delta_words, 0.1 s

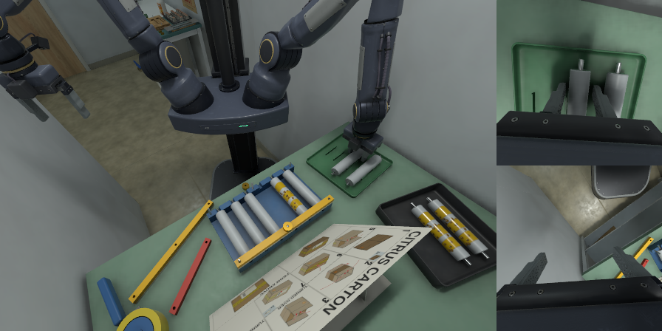R -522 325 473, 0 100 0, 100 0 -1, 110. L 335 629 534, 17 98 13, 61 0 -79, 44. Base. Camera 1454, -7 78 63, 100 9 0

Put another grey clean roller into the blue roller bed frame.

R right 0 tipaway 0 L right 0 tipaway 0 close 40 B500500500
